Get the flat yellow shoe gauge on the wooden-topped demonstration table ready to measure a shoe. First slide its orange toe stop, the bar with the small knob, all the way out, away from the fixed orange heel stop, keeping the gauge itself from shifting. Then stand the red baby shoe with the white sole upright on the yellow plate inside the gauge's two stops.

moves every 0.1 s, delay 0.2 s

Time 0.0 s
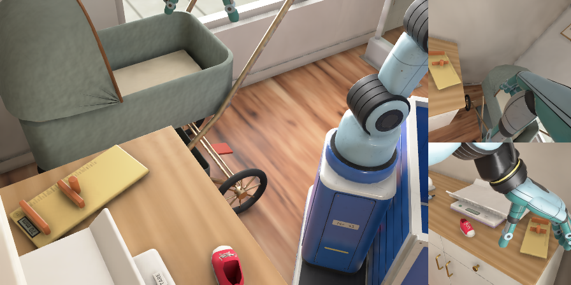C545 R493619464500600500404500527114t518487647i525624648m505625649r485625645l467623622e629575484

hold
R498501498500499500500t500503501i500496501m500496500r500496500l500497501
R495503494500497500500t500507501i500493501m500493500r500493500l500495503
R487509486500493500500t500510501i500491500m500490500r500490500l500493504
R478515477500488500500t500511500i500490500m500489500r500490500l500494503
R468521467500483500500t500510500i500490500m500489500r500489500l501494503
R461527459500479500500t500510500i500490500m500489500r500489500l500495502
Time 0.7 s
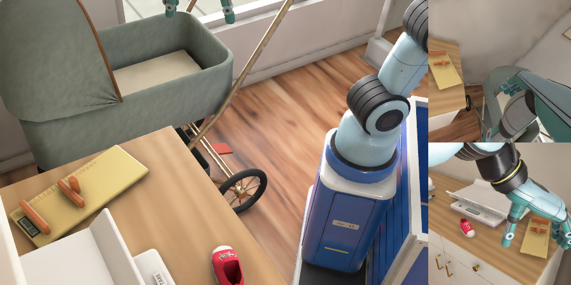C545 R491620463500600500403500524105t518495648i525616650m505618649r485618645l466618625e627575483

R457530454499476500500t500511500i500490500m500490500r500489500l500494502
R454532451499475501500t500511500i500490500m500489500r500490500l500492502
R453532450499475501500t500510500i500489500m500489500r500490500l500490501
R453532450499475501500t500509500i500489500m500489500r500489500l500490500
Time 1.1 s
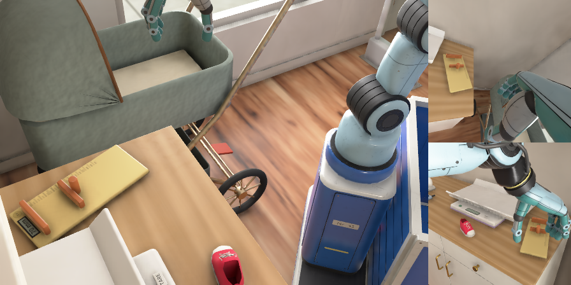C545 R481627452501600501400501504078t518507648i525603649m505604649r485604645l467609629e617574481

R453532450499474501500t500509500i500495500m500495500r500495500l500490500
R453533450499474501500t500502500i500495500m500495500r500495500l500495500
R452533450499474501500t500502500m500497500r500497500l500495500
R452534450498474501500t500499500i500499500m500499500
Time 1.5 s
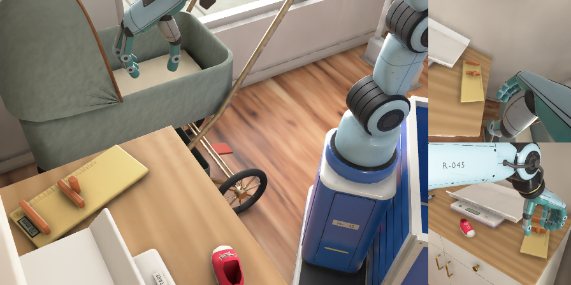C545 R467637437501600501403501478053t518520648i525591649m505591649r485591645l467596630e600574477

R452534450498474500500t500508498i500496499m500498499
R453535450498475500500t500501500i500499500m500499500
R453535450499475500500t500502500i500498500
R454536451499475501500i500501500
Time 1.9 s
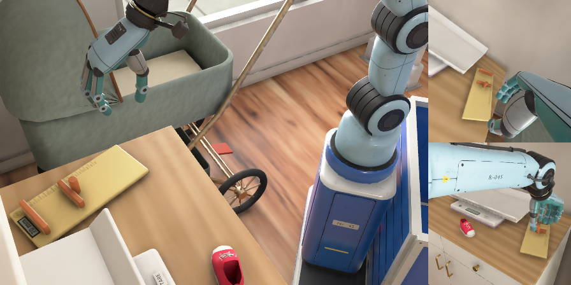C545 R452647421500600501412501452048t518522648i525588649m505588649r485589645l467591630e580577471

R457534455499480501500
R462530461i500501500
R471523469
R480516477
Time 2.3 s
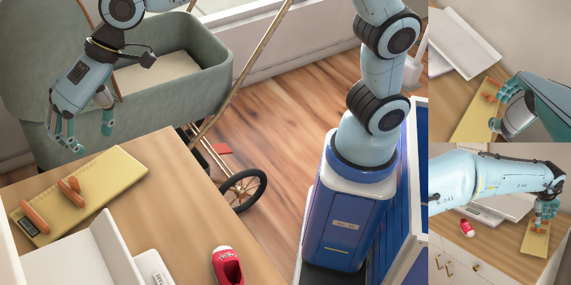C545 R438657407500600501428501431046t518524648i525587649m505587649r485589645l467591630e559585463

R488510486
hold
hold
R499501499
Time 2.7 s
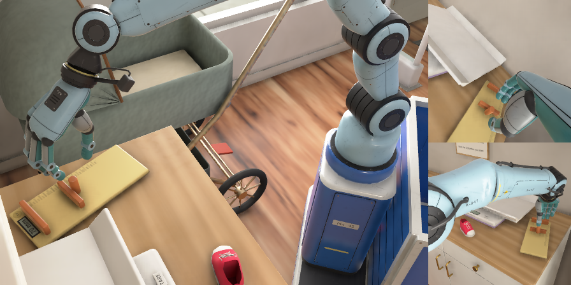C545 R431663399500600501431501427046t518524648i525588649m505587649r485589645l467591630e550590459

hold
hold
R500501500l500499500
R500505500t500504500i500496500m500496500r500496500l500496500
R501511499500499500500t500507500i500493500m500493500r500492500l500492500
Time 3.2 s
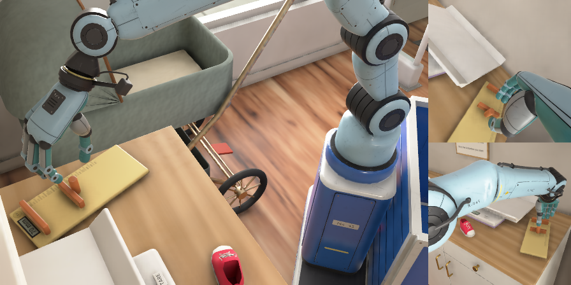C545 R430664397500600500431500427046t518524648i525588649m505587649r485589645l467591630e549591458

R501520499t500510500i500490500m500490500r500490500l500490500
R501527499t500511500i500489500m500489500r500489500l500489500
R501530500t500511500i500489500m500489500r500489500l500490500
R501529500t500503500i500495500m500495500r500495500l500495500
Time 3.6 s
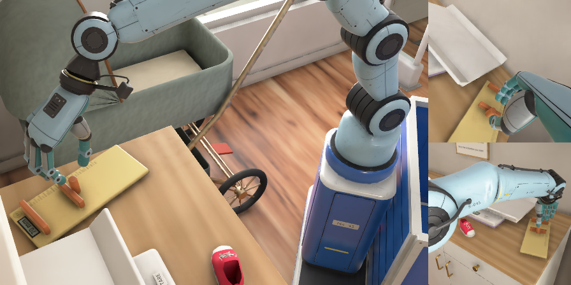C545 R430667397500600500432500427033t518530648i525581649m505581649r485581645l467583630e549591458

R500523500t500503500i500496500m500496500r500496500l500496500
R500516500t500500499i500499500m500499500r500497500l500496500
R500509500t500505498i500497499m500498499r500494500l501494500
Rt501511497i500495498m500497499r500494500l501495500
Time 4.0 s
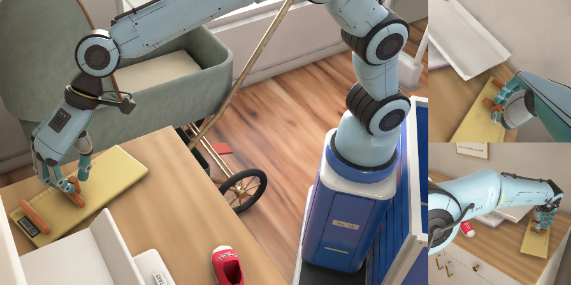C545 R430674397500600500432500427015t518539648i525572649m505572649r485572645l467575630e547593458

Rt501514497i500494498m500497499
Rm500497499
Rt501511497
hold
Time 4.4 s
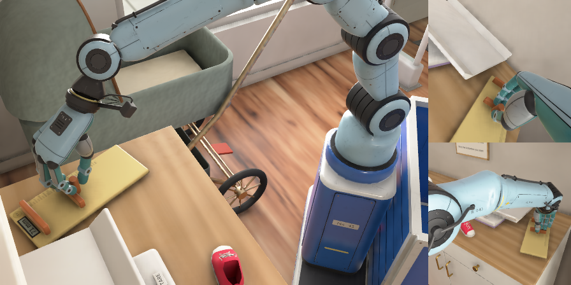C545 R430676397499600500432499427010t518541647i525569648m505569649r485566645l467568630e547593458

R501505501t500508497
R504505504t500507498i499496499
R509505509
R517505518
R525505527
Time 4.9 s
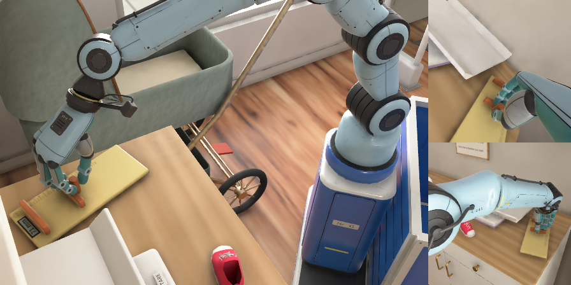C545 R430676397499600500432499427009t518542647i525568648m505569649r485565645l468568630e548593458

R530505533
R533505535
R532505534t501507498i500497499
R529505532m500498499
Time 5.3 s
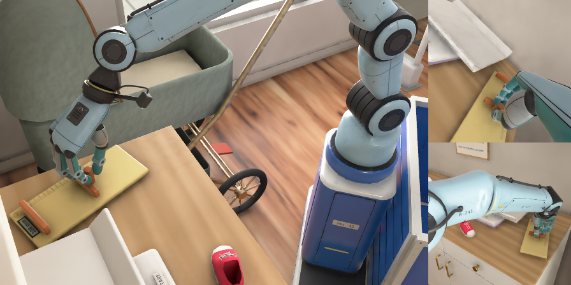C545 R437676405499600499432499427010t518542647i525568648m505569649r485565645l468568630e554589462

R525505527
R520505522t500507498
R515505516
R510505511t500508497
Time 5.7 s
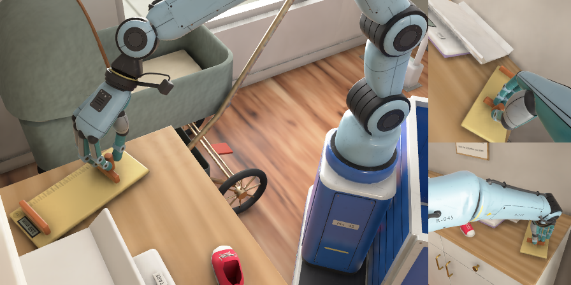C545 R445676413499600499432499427010t518542647i525568648m504569649r485565645l468568630e563585467

R506505507t500509497i500496499m501497499l500499500
hold
Rt500510497i499494499m500496499
hold
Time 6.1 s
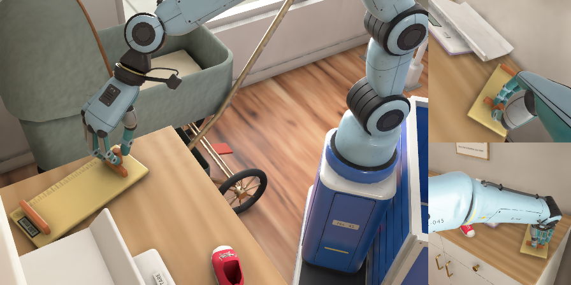C545 R449676417499600499432499427009t518542647i525569648m505570649r485565645l468567630e566584468

Rm500495498
Rt500509498
Rt500506499i500496499m501496499
R501502501t500502500i500499500m500499500
R500497500t500500499i500501500m499500500
R500486500t500499500m500501500r500501500l500501500
R500473500i500501500r500502500l500502500
R502456499499503499500t500499500m500501500
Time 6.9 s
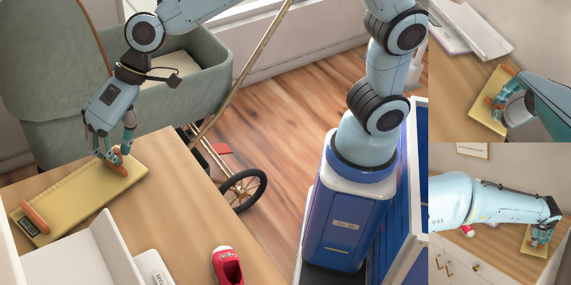C545 R449676417500600499432499427011t518542647i525570650m504571650r485565645l467567630e567584469

R506445495498506498500t500497499i500502499m500503499r500504500l500504500
R516445484497509497500t500493500i500507499m500507499r500508500l500508500
R526451471497511496500t500489501i500511500m500510500r500509499l499513500
R536466459496512496500t500487501i500512500m500511500r500514500l500511500
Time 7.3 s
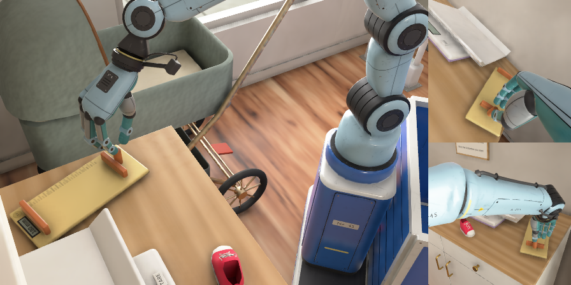C545 R449666417501600499430500428014t518541647i525571649m504573649r485567645l467569630e569582469

R543479451496512496500t500487500i500511500m500511500r500511500l500513500
R547491446495512497500t500487500i500511500m500510500r500513500l501514500
R549496444495512497500t500488500i500511500m500511500r500513500l501512500
R550498443495512497500t500488500i500511500m500511500r500514500l500514500
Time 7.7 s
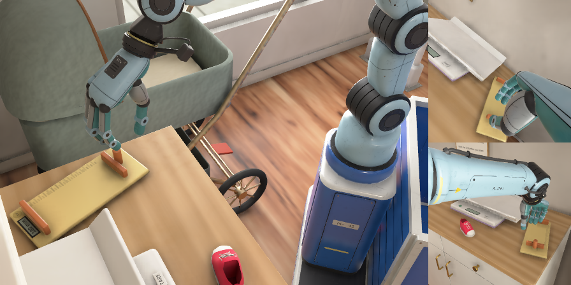C545 R457654408504600496423500436037t518529648i525583649m504584649r485580645l467582630e578579468

R550499443495512497500t500491500i500509500m500509500r500512500l500511500
R550500443495512497500t500495500
R550500443494512497500
R549503443494512497500
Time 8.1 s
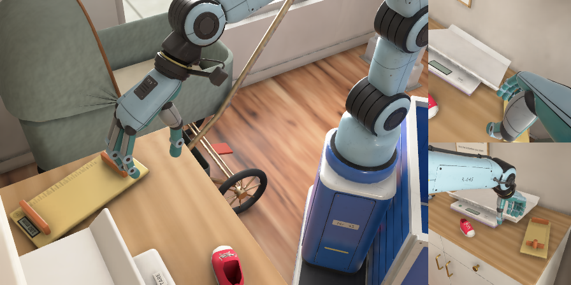C545 R472653391506599490415500447066t518514648i525597649m504598649r485596645l467600630e587577468

R549507443494512497500
R549514445494512497500
R547521447494512498500
R541524454494511498500
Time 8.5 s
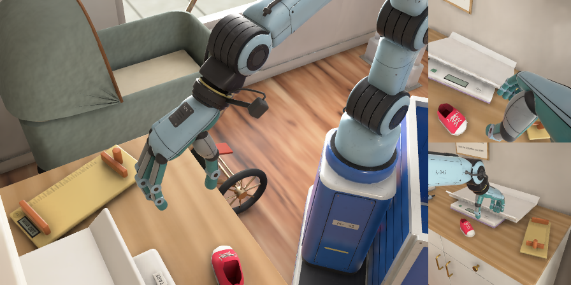C545 R489653371507598483408500460073t518510648i525601649m504601649r485601645l468604630e592576466

R534524461495509498500
R524519472496507499500
R517515481
hold
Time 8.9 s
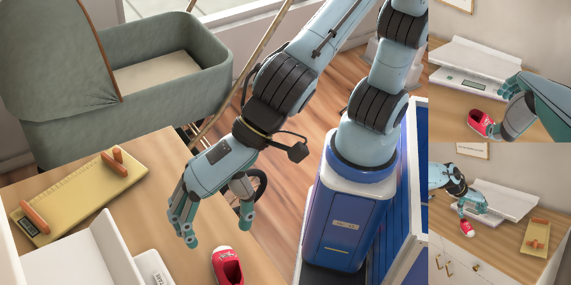C545 R502660356507597477404500471073t518510648i525601649m504601649r485601645l468604630e594577463

R505504495499501499500
hold
hold
R500500500
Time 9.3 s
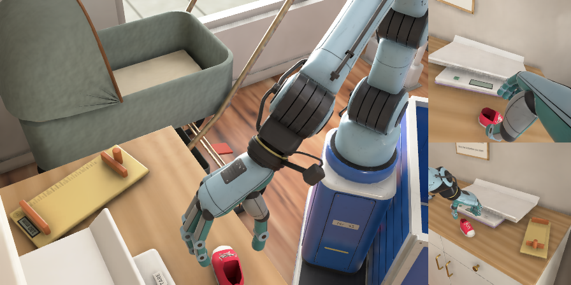C545 R506663351506597475403499475073t518510648i525601649m504601649r485601645l468604630e594578461

hold
R500502500t500504500i500498500m501498500r500498500l500499500
R501509501t500507500i500494500m501495500r500495500l500495500
R503519501t500510500i500491500m500492500r500491500l500492500
R503530501t500511500i500490500m500490500r500490500l500490500
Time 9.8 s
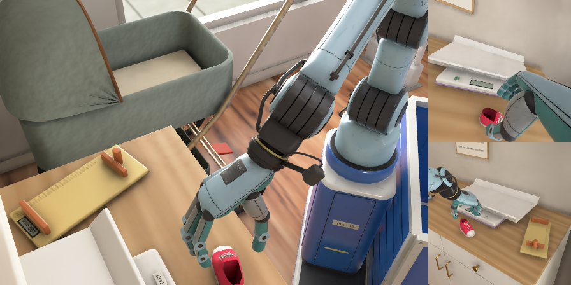C545 R506663351507596475403500475070t518512648i525600649m505600649r485600645l468603630e593578461

R502537501500501500500t500510500i500489500m500489500r500489500l500490500
R501536501t500509500i500489500m500489500r500489500l500490500
R500529501t500509500i500489500m500489500r500489500l500490500
R499517500t500509500i500490500m500489500r500490500l500490500
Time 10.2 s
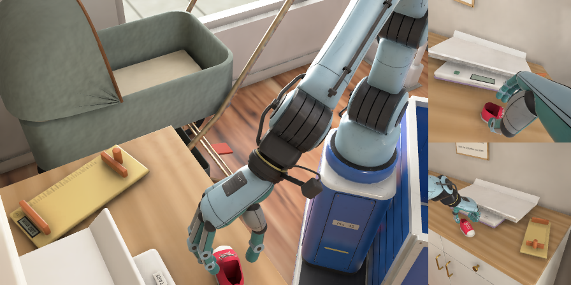C545 R507671351507597475403500475048t518523648i525589649m505589649r485589645l468592630e593579459

R497509499t500508500i500495500m500495500r500495500l500496500
Rt500499500i499500500m500499500r500496500l500495500
R498504499501500500500t500504498i500499499m500500499r500496500l500495500
Rt501510497i500496499m500499499
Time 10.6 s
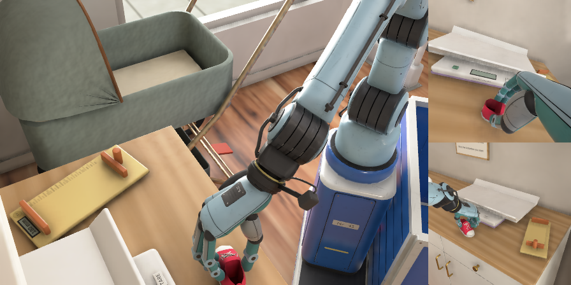C545 R507677351507596474403500476029t518531648i525577649m505578649r485577645l467581630e591580458

R499502500t501515496i500494498m500498499r500499500
Rt500513497r500498499
hold
hold
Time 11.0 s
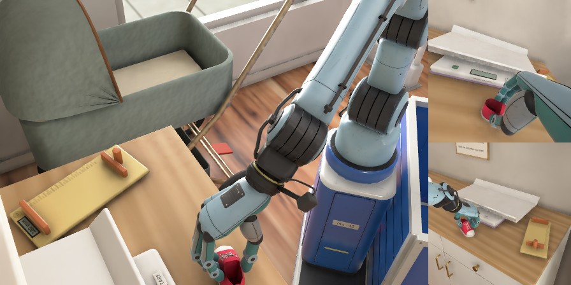C545 R506678351507597475403500476028t519531647i525577649m505578649r485575645l467576630e591580457

R500496500r500499500
R500489500
R500474500500502500500
R499459501500504500500
R495445503500509500500i500494499m500497500r501497499
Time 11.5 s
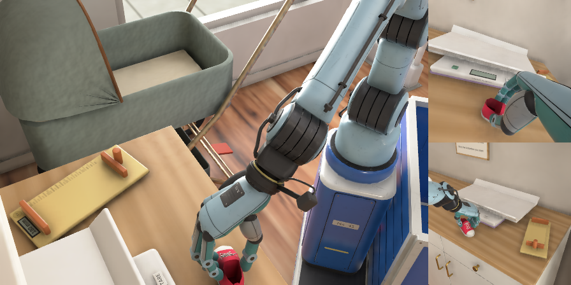C545 R506677351507597475403500476028t519532647i525577648m505578649r485576645l467576630e591580457

R489438507500513500500
R476439513500516500500
R464448520500518500500
R451463526500519500500t499512497i500493498r500498499l500499500
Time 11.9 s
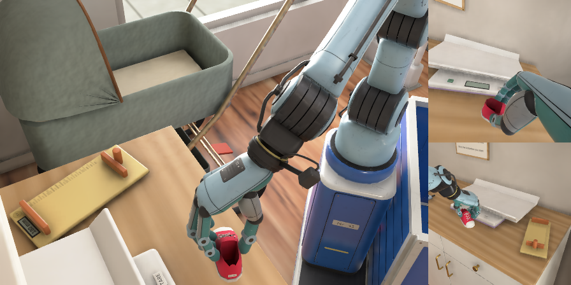C545 R505663352505597475401500483028t519532647i525577649m505578649r485576645l467576630e593578460

R443477531500520500500
R438488533501520501500
R435496534501520501500
R434498535501519501500
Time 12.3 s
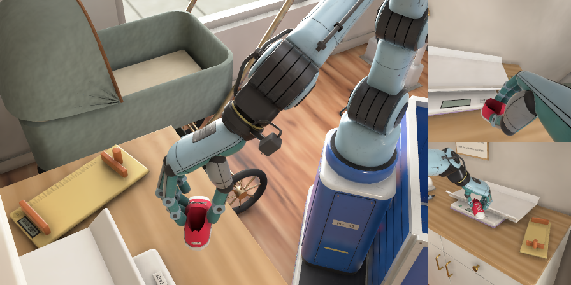C545 R490649360499596474400501505028t519532647i525577649m505578649r485576645l467575630e591578460

R434500536500519501500
R434500536500519501500
R434501535500520501500
R434501535501520501500
